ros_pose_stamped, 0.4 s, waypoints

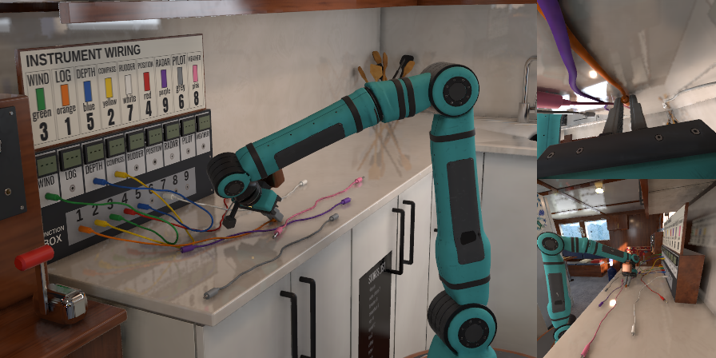R 527 162 15, -16 -75 -64, 98 -20 -1, 13. Camera -211 1647 541, 44 -86 -25, -89 -45 -2
pose: {position: {x: 0.5270, y: 0.1622, z: 0.0155}, orientation: {x: 0.700, y: 0.575, z: -0.330, w: 0.267}}
gripper: {position: 0.0126}

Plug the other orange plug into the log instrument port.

pose: {position: {x: 0.5314, y: 0.1757, z: 0.0455}, orientation: {x: 0.700, y: 0.575, z: -0.329, w: 0.267}}
gripper: {position: 0.0000}
